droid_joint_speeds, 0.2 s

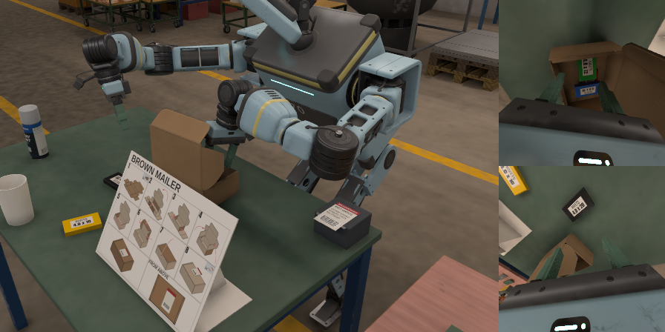R joints 122 38 -63 74 94 -106 58, 612 -247 176, -4 25 -97, -34 -91 -22, 74. L joints 120 20 -78 112 -104 93 -8, 479 4 97, 22 -14 -96, 96 -12 24, 63. Torso joints 266. Base. Camera 1154 882 727, -58 -64 -50, -74 67 0

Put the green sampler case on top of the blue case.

[0.04, -0.09, -0.01, -0.16, -0.02, -0.05, -0.03, 0.32, -0.08, -0.18, -0.07, -0.28, -0.15, 0.05, 0.57, 0.40, 0.000, 0.000, 0.000, 0.00]
